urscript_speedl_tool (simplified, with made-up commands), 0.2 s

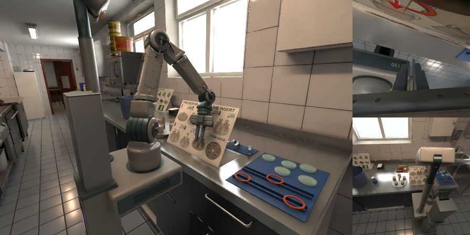R 102 312 762, -24 88 -41, 90 4 -44, 13. Base. Camera 429, -1 25 97, 100 3 0

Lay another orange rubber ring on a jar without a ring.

speedl(in_tool([-0.080, 0.256, 0.072, -0.08, 0.37, -0.11]), a=5)
rq_move(225)
set_base([0.000, 0.000, 0.00])
